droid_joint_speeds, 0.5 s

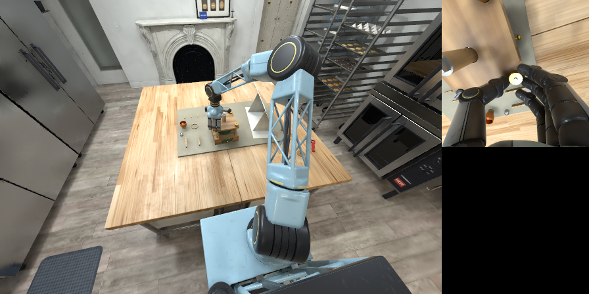R joints 24 46 41 94 -35 54 -129, 773 52 1087, 0 1 -100, -93 36 0, 23, tips 0 -24 175, 30 12 178, 0 23 178, -30 12 178. Torso joints 645. Base. Camera 15 186 1791, 62 -14 -77, -22 -98 0

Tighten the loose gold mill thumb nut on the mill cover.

[-0.22, -0.10, -0.36, -0.03, 0.33, -0.09, 1.30, 0.98, 0.000, 0.051, -0.022, 0.000, -0.025, -0.012, 0.000, -0.031, -0.010, 0.000, -0.026, -0.012, 0.000, 0.000, 0.000, 0.000]
